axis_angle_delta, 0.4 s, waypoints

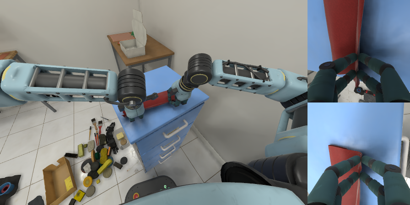R 434 -205 980, 36 6 -93, -91 -16 -37, 0, tips 19 -4 131, 19 12 131, -19 9 132, -19 -7 132. L 404 -5 982, 37 7 -93, -91 -16 -37, 0, tips 19 6 131, 19 -9 131, -19 -12 131, -19 3 131. Base. Head -15 49. Camera 129 -21 1348, 64 -17 -75, -26 -97 0

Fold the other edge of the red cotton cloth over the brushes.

right position: 0.0 0.0 0.0; gripper: 1.9; thumb: 0.0 -1.4 0.0; index: 0.0 0.4 0.0; middle: 0.0 0.9 -0.1; ring: 0.0 -1.1 -0.2
left position: 0.1 0.0 0.0; gripper: 1.8; thumb: 0.0 1.1 0.0; index: 0.0 -0.8 0.0; middle: 0.0 -0.4 0.0; ring: 0.0 1.4 0.1
base: 0.0 0.0 0.0
